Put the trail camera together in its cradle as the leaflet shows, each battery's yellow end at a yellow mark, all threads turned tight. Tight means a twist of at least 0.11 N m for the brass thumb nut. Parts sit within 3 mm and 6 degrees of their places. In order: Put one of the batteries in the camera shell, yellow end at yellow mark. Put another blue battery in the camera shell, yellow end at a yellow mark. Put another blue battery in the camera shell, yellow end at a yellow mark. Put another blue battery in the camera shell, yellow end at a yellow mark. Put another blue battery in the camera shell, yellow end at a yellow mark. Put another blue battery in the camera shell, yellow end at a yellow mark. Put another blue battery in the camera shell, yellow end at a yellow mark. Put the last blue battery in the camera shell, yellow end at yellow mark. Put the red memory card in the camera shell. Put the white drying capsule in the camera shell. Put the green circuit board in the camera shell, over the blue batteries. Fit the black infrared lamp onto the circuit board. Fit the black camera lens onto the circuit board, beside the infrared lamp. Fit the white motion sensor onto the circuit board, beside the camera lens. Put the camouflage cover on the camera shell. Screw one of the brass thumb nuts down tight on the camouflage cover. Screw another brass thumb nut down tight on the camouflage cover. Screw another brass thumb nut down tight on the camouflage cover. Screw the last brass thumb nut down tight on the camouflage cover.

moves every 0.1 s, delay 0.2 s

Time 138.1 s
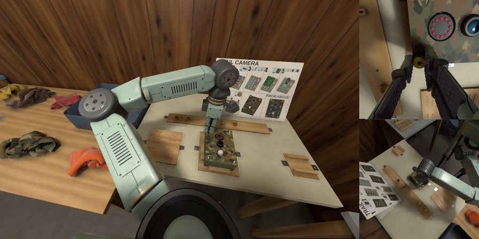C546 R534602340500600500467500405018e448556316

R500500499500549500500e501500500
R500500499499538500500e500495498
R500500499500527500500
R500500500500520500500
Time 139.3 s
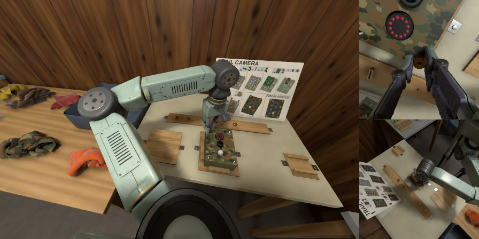C546 R534602340500600500404500472018e448555315

hold
hold
R500500500500503500500
R500500500500506500500
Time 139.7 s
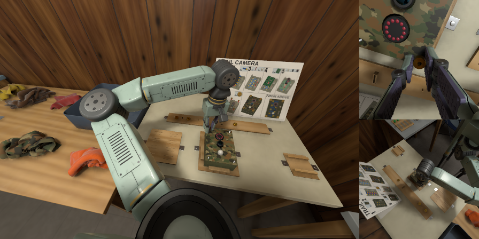C546 R534602340500600500402500482018e449557316

hold
hold
hold
R500500500500501500510
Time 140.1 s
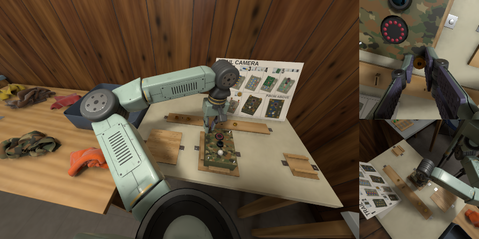C546 R534602340500600500401500487018e449557316

R500500500500501500509
R500500500500500500500
hold
hold
hold
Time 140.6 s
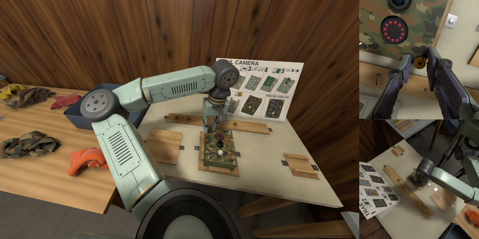C546 R534602340500600500401500487027e449557316

R500494500500498500500
R501484501500495500500
R512481506500485500500
R532485514500469500500
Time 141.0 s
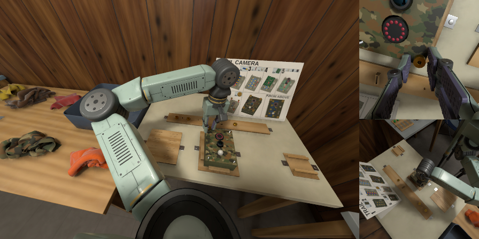C546 R534600340500600500401500485027e449557316

R549496521500457500500
R556509524500453500500
R559518526500450500500
R558521526500451500500e556501522
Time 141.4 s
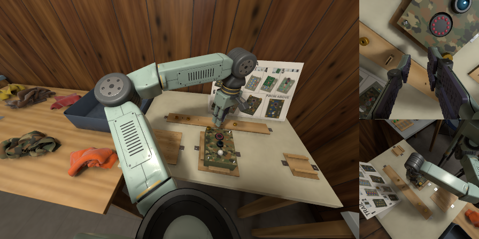C546 R549596347500600500419500441027e460548321

R551521522501456499500e549514521
R535519515501469499500e531514513
R520516509501481499500e518510507
R508511504501492499500
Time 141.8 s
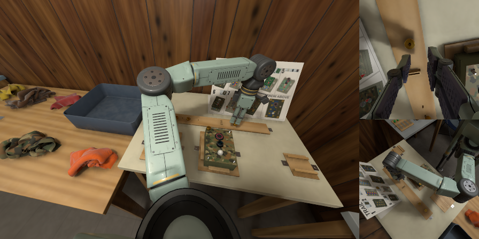C546 R571604357499600499472499404027e483548331

R501507501
R499503500
hold
hold
